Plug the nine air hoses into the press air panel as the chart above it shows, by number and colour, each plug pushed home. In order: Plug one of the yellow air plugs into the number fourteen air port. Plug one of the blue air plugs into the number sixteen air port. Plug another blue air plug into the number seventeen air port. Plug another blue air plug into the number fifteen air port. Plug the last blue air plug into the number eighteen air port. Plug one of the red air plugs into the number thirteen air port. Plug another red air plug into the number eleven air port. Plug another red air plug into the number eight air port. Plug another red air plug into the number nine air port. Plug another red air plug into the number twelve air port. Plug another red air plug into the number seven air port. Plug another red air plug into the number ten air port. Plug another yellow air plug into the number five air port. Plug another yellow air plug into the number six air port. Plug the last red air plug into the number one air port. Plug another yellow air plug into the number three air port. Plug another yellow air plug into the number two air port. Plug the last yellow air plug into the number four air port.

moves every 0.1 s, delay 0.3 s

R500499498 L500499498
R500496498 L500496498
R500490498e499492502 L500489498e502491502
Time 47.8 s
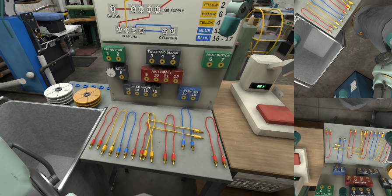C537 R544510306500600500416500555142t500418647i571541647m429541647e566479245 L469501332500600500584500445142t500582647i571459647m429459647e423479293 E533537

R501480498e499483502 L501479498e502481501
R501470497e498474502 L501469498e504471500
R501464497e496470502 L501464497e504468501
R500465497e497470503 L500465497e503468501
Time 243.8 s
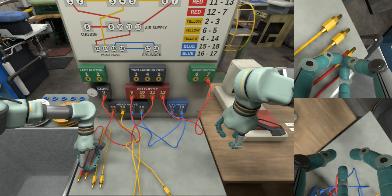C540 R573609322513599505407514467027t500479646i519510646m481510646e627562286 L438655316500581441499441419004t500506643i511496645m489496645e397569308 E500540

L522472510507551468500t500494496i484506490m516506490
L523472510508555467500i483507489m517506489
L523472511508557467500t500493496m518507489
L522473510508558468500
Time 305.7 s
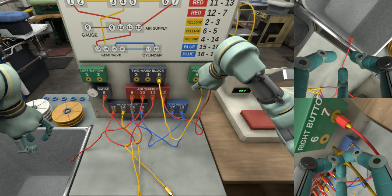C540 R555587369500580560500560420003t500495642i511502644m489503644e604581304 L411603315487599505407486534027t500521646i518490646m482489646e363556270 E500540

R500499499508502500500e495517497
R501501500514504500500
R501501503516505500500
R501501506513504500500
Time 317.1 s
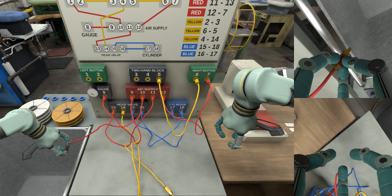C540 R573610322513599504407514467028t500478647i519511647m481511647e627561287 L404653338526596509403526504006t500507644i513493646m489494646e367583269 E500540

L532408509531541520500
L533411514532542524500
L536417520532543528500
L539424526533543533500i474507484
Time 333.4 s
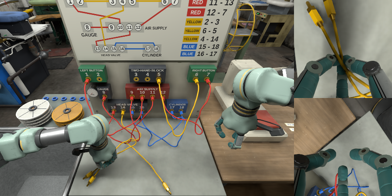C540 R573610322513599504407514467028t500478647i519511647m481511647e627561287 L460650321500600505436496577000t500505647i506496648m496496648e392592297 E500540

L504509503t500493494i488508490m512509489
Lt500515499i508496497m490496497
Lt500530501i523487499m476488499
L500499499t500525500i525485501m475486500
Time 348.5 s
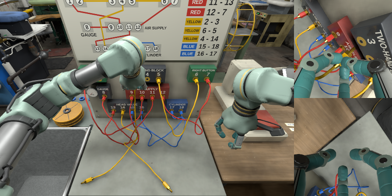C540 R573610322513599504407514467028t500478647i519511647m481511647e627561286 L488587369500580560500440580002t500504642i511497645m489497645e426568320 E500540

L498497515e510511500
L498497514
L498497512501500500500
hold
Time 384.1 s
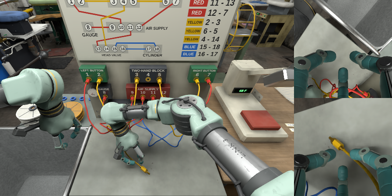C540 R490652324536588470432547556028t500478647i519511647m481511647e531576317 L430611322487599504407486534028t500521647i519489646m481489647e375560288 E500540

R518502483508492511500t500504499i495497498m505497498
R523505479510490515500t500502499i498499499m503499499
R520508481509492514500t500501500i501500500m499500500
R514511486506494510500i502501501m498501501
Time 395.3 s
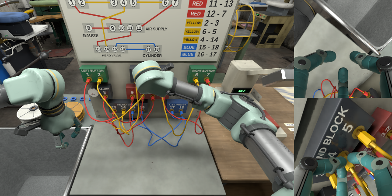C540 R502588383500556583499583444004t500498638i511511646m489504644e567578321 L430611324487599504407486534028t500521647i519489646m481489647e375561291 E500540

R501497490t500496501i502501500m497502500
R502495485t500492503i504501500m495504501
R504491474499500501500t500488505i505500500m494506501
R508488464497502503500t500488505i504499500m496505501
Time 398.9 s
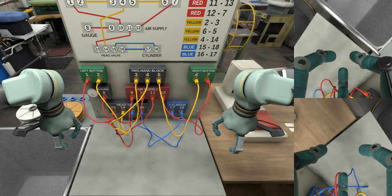C540 R573611322513599505407514466060t500462647i533519646m467519646e628557286 L429611323487599504407486534028t500521647i519489646m481489647e375561289 E500540

hold
hold
hold
hold
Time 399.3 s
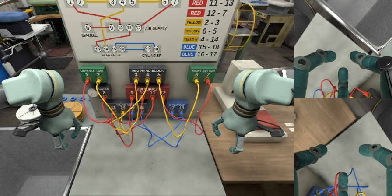C540 R573611322513599505407514466060t500462647i533519646m467519646e628557286 L429611323487599504407486534028t500521647i519489646m481489647e375561289 E500540

done
